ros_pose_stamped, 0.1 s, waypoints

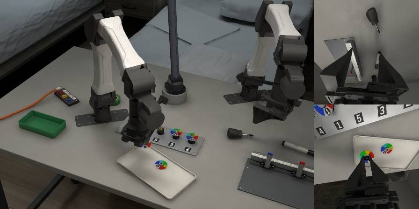R 303 -200 67, 0 -2 -100, 67 74 -1, 15. L 351 172 139, 1 -1 -100, -54 84 -2, 75. Camera 1203 -438 861, -78 24 -57, 27 96 3
right_pose: {position: {x: 0.3026, y: -0.1998, z: 0.0669}, orientation: {x: 0.361, y: 0.933, z: -0.007, w: 0.003}}
right_gripper: {position: 0.0147}
left_pose: {position: {x: 0.3513, y: 0.1723, z: 0.1390}, orientation: {x: -0.282, y: 0.959, z: -0.008, w: 0.003}}
left_gripper: {position: 0.0750}

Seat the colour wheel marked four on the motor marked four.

right_pose: {position: {x: 0.2597, y: -0.2014, z: 0.0691}, orientation: {x: 0.266, y: 0.964, z: -0.009, w: 0.003}}
right_gripper: {position: 0.0047}
left_pose: {position: {x: 0.3511, y: 0.1719, z: 0.1389}, orientation: {x: -0.282, y: 0.959, z: -0.008, w: 0.004}}
